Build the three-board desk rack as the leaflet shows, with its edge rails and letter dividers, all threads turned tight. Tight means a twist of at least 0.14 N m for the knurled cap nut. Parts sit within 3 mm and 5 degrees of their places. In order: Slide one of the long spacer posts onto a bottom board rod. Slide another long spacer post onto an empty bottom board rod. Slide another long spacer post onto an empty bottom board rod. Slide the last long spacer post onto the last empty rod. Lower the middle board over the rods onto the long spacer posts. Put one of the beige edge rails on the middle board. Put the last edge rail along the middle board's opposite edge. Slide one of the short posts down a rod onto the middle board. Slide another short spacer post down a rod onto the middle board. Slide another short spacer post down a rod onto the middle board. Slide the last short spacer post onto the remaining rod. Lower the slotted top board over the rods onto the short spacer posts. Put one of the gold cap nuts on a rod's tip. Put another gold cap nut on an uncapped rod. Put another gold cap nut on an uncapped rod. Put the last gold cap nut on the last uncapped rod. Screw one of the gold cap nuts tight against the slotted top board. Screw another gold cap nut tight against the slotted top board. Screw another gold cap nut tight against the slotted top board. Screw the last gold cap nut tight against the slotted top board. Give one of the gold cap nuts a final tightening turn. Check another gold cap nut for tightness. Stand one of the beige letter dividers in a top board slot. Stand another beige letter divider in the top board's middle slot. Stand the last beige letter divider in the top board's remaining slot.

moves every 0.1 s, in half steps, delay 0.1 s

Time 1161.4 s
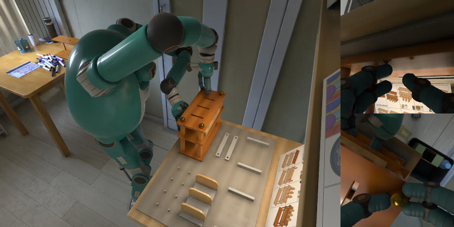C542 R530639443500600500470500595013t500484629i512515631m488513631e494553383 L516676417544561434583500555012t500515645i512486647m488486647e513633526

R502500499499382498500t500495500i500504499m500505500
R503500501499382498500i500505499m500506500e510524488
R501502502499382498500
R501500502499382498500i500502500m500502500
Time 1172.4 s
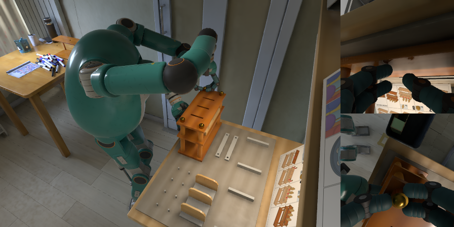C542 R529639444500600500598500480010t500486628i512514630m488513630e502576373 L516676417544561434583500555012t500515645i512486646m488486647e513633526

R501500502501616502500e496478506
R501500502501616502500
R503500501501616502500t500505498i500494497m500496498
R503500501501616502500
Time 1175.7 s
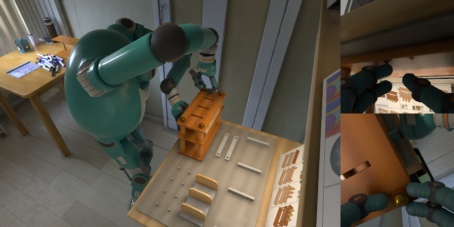C542 R530639443500600500425500566021t500480629i512519631m488518630e496558379 L516676417544561434583500555012t500515645i512486647m488486647e513633526

R501502502499382498500
R501502502499382498500e508520493
R501500502499382498500
R499500503499382498500
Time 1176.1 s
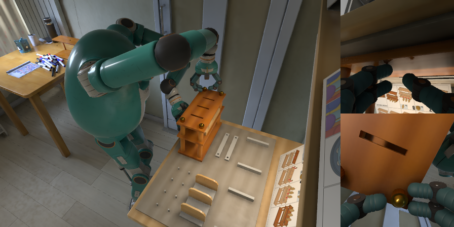C542 R530639444500600500401500484023t500480629i512520630m488519631e498563377 L516676417544561434583500555012t500515645i512486647m488486647e513633526

R498502501499382498500
R498500501499382498500
R498500501499382498500e505516496
R498502501499382498500
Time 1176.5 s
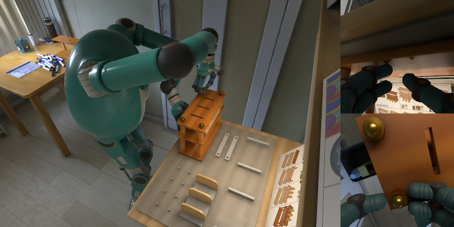C542 R530639444500600500449500414023t500480629i512520630m488519631e499568376 L516676417544561434583500555012t500515645i512486647m488486647e513633526

R497500499499382498500 Li500495501
R497502499500382500500
R499500498499382498500e505516496
R499500498499382498500
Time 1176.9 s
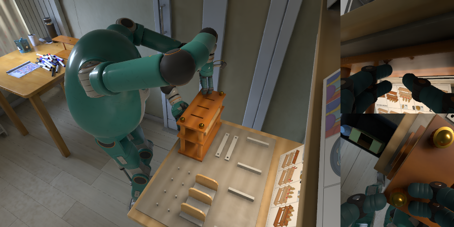C542 R529639444500600500532500405023t500480629i512520630m488519631e501572374 L516676417544561434583500555012t500515645i512486646m488486647e513633526

R497500499499382498500 Li500495502
R499502498499380498500
R499500496499382498500e503512497
R499500496500382500500
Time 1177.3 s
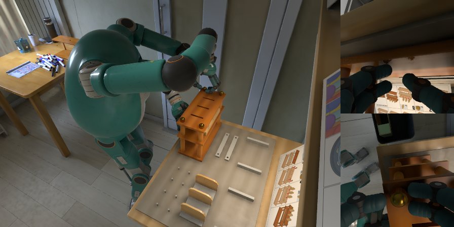C542 R529639444500600500593500464023t500480629i512520630m488519631e501576373 L516676417544561434583500555012t500515645i512486646m488486647e513633526

R501500497499382498500
R501502497499382498500
R501500497499382498500e502512499
R501500497500388500500 Li500496503
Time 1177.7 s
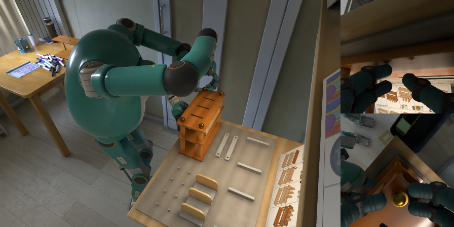C542 R529639443500600500588500548023t500480629i512520630m488519631e502579372 L516676417544561434583500555012t500515645i512485646m488486647e513633526

R502500499500430500500
R502504499500474500500
R502500499
Li500495502
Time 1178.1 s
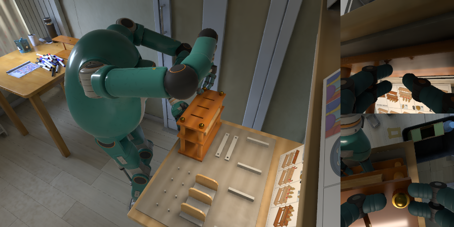C542 R529639443500600500559500580023t500480629i512520630m488519631e502581372 L516676417544561434583500555012t500515645i512486647m488486647e513633526

Rt500505500i500496500m500496500
R500500500500502500500i500495500m500495500
R502502499500504500500t500505500m500495500
R502502499500508500500t500503500i500495500m500496500
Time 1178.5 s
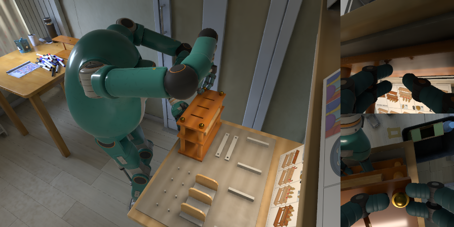C542 R529639443500600500561500580015t500484629i512516630m488515631e502581372 L516676417544561434583500555012t500515645i512486647m488486647e513633526

R502502499500510500500t500498500i500499500m500499500 Li500495501
R500500500500516500500t500501498i500497498m500498498
R499500498500528500500t500503497i500496497m500497497 Li500495501
R499500498498560501500t500503498i500497498m500498498
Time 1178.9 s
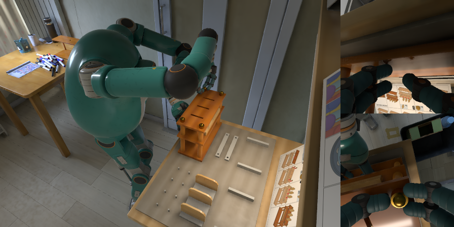C542 R529639443500600500571500571012t500485628i512514630m488513629e502580372 L516676417544561434583500555012t500515645i512486646m488486647e513633526

R499500498499594503500m500498499e497482503
R500500500501614502500t500503499i500496498m500497499
R500500500501618502500t500504498m500496498
R500500500501618502500t500505497i500495497m500496498
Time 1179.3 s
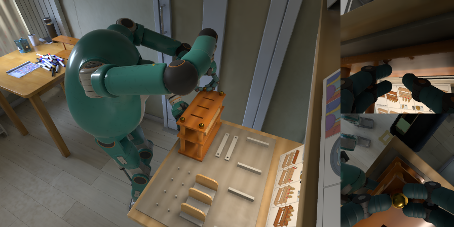C542 R529639443500600500600500502011t500486628i512514630m488513629e502577373 L516676417544561434583500555012t500515645i512485646m488486647e513633526

R500500500500616500500i500494497m500495498e495478504
R500498500500618500500t500505497 Li500496502
R500498500501618502500t500507497i500493497m500494498
R501498502503618501500
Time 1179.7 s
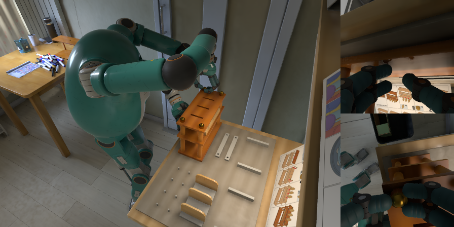C542 R529639444500600500566500425010t500486628i512514630m488512629e501573374 L516676417544561434583500555012t500515645i512486646m488486647e513633526

R503498501501616502500i500493497e494478507
R503500501501616502500t500506497i500493497
R503500501501616502500t500506498m500495498
R503500501501618502500t500505498i500494498
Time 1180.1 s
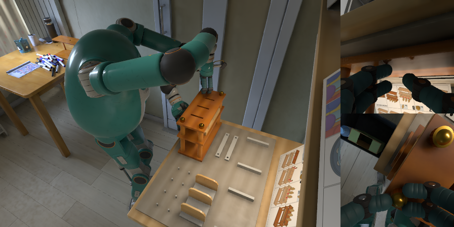C542 R529639444500600500488500401010t500486628i512514630m488512630e500569376 L516676417544561434583500555012t500515645i512486647m488486647e513633526

R504500499501618502500i500495498m500496498e494476507
R504500499500618500500t500504498
R504500499500618500500
R504500499503616501500t500503498i500496498m500497498
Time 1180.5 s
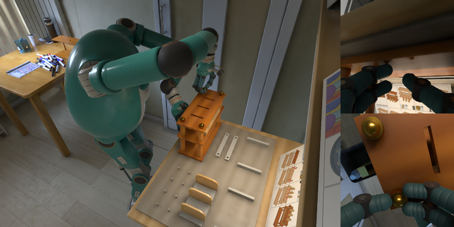C542 R530639444500600499416500446010t500486628i512514631m488513630e499565377 L516676417544561434583500555012t500515645i512486647m488486647e513633526

R504500499503616501500e492478507
R503500497501616502500
R501500497501616502500t500503499
R501500497501616502500m500496498
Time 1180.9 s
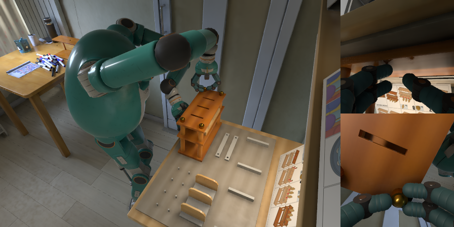C542 R530639443500600500404500528011t500486628i512514630m488513630e497560378 L516676417544561434583500555012t500515645i512486647m488486647e513633526

R501500497501616502500t500504499i500495498m500495498e489472515
R502498499501616502500
R502498499501618502500
R503500501501618502500t500503498i500499499
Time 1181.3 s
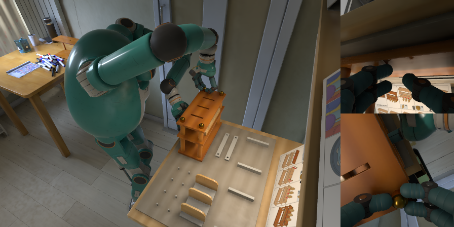C542 R529639443500600500458500591009t500486629i512510630m488515631e495555381 L516676417544561434583500555012t500515645i512486647m488486647e512633526

R504500500501610502500i500501500m500494497
R504500500500568500500t500502499i500502501
R504500499500526500500i500503501
R504500499t500501500i500504502
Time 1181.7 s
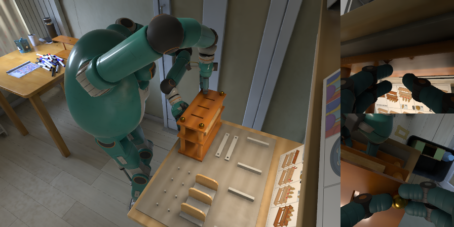C542 R529639443500600500509500600009t500486629i512510629m488515631e493551383 L516676417544561434583500555012t500515645i512486647m488486647e512633526

Rm500495497 Li500494502
Ri500502501m500496498
Rt500500499i500501500m500499499
R504500499500494500500t500499500m500501500
R504500499500484500500t500498500i500502500m500502500
R506500498500470500500t500497500i500504500m500503500
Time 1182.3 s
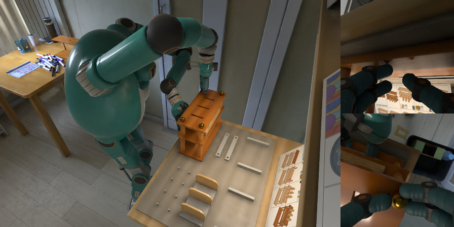C542 R529639443500600500507500600011t500485629i512511629m488516632e493552383 L516676417544561434583500555012t500515645i512486647m488486647e512633526

R506500500499442498500t500495500i500505500m500504500
R506500500499414498500i500508500m500504499e508516493
R504500500499400498500i500508501m500502499
R503500501497396499500i500507501m500500499 Li500493502
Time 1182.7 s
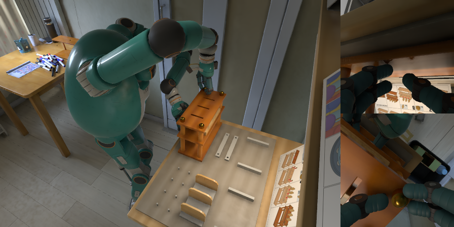C542 R530639443500600500460500592021t500481629i512517629m488520631e495555381 L516676417544561434583500555012t500515645i512486646m488486647e512633526

R503502501497396499500t500499501i500502501
R503502501500398500500
R500500500500398500500i500498500
R500500500499398498500i500499500
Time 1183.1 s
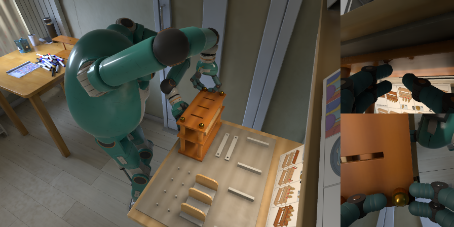C542 R530639443500600500408500539024t500479630i512521630m488520630e497561378 L516676417544561434583500555012t500515645i512486646m488486647e512633526

R499500503499398498500e506514493
R499502503499398498500
R498502501499398498500
R500500500499404498500
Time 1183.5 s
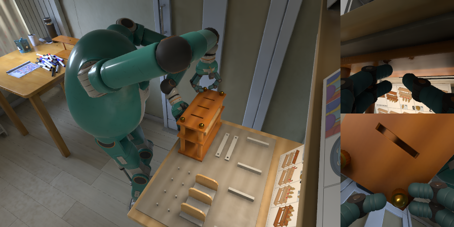C542 R530639444500600500406500465024t500479630i512520630m488520630e499565377 L516676417544561434583500555012t500515645i512486646m488486647e513633526

R500500500500440500500 Li500494503
R500500500500478500500
hold
hold
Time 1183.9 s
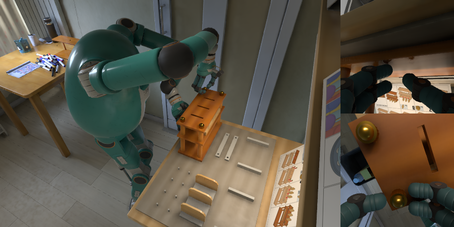C542 R530639444500600500425500434024t500479630i512520630m488520630e499566376 L516676417544561434583500555012t500515645i512486647m488486647e513633526

R500502504t500504500i500496500m500496500
R498502507500502500500t500505500i500490500m500495500
R498502505500504500500i500495500m500495500
R499500503500506500500t500503500i500498500m500495500 Li500493502
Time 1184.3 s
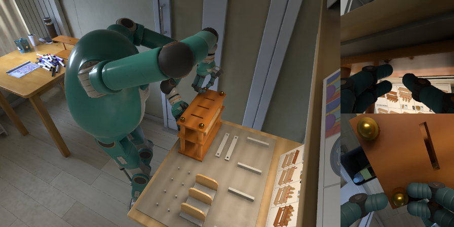C542 R530639445500600500424500435016t500483630i512516631m488516631e499566377 L516676417544561434583500555012t500515645i512486647m488486647e513633526

R501500502501510502500t500503500i500501500m500495500
R503500501501518502500t500503500m500495500
R503500501500544500500t500504499m500497500e496486506
R503500501500572500500t500502498i500496498m500498499
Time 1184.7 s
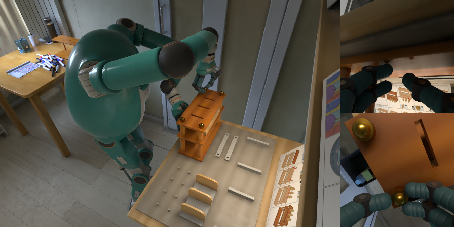C542 R530639445500600500417500444011t500486630i512517631m488511631e499565378 L516676417544561434583500555012t500515645i512486647m488486647e513633526

R502500499501586502500t500507494i500490495m500494496
R504500499501588502500t500508494i500489495m500493496
R504500499500588500500t500504497i500492497m500497498
R502500499500590500500t500505497i500491496m500498499e491476510
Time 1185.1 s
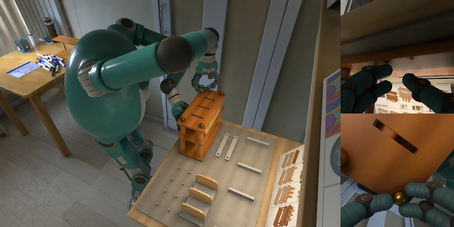C542 R530639444500600500400500503008t500487628i512516631m488508629e498562379 L516676417544561434583500555012t500515645i512486646m488486647e513633526

R502500499501590502500t500506497i500490495m500498499 Li500493503
R504500499501584502500t500507496i500489495m500497499
R502500499502554499500t500508495m500496498
Rt500509495i500489494
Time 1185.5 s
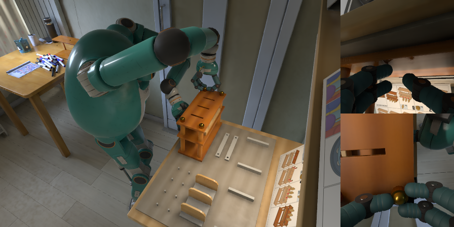C542 R531639444499600499420500560008t500487629i512516631m488508629e497558380 L516676417544561434583500555012t500515645i512486647m488486647e513633526

Ri500489494m500495498 Li500492503
R503500503500500500500
Rt500508495
hold
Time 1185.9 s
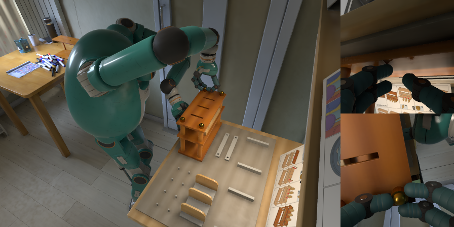C542 R531639444500600500422500563008t500487629i512516631m488508629e497558381 L516676417544561434583500555012t500515645i512486647m488486647e513633526

Rt500506497i500492496m500497499
Rt500502499i500497499m500499500
Rt500499500i500501500m500501500
Rt500498500i500502500m500502500 Li500491503
Rt500497500i500504500m500504500
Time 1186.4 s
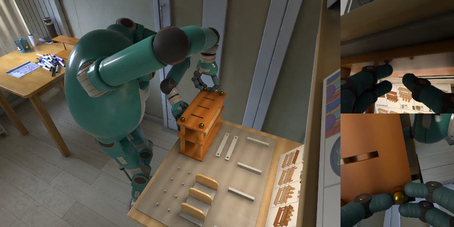C542 R531639444500600500422500563011t500485629i512517632m488509629e497558381 L516676417544561434583500555012t500515645i512486647m488486647e513633526

Rt500496500i500504500m500505500
Rt500494500i500505499m500508501 Li500492502
Rt500496500i500502499m500507501
Ri500499499m500506501
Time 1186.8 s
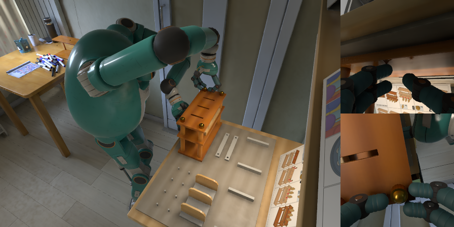C542 R531639444500600500422500563022t500480629i512522631m488516630e497558381 L516676417544561434583500555012t500515645i512486647m488486647e513633526

hold
hold
R499500498
R499500498500496500500
R499500498500488500500
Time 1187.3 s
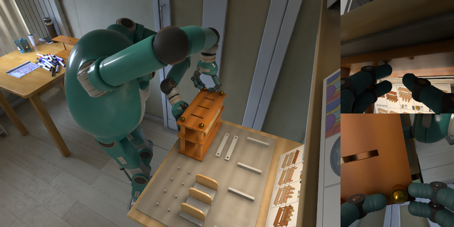C542 R531639444500600500422500563023t500479629i512520630m488519630e497558380 L516676417544561434583500555012t500515645i512485646m488486647e513633526

R499500498500474500500
R497500499500440500500
R498500501499404498500
R500502500499386498500e507520491 Li500493503
